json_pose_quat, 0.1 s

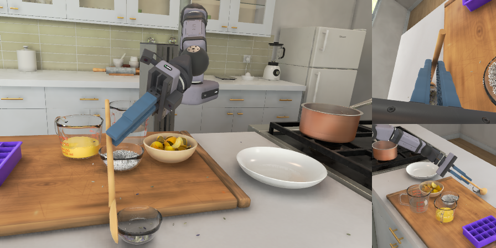R 290 -716 134, -12 -87 -48, -42 48 -77, 10. Camera 630 -1089 303, -44 85 -27, 88 48 6
{"arm": {"position": [0.290, -0.716, 0.134], "rotation": [0.160, 0.155, -0.846, 0.484], "gripper": 0.010}}

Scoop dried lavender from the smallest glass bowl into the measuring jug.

{"arm": {"position": [0.296, -0.710, 0.134], "gripper": 0.000}}
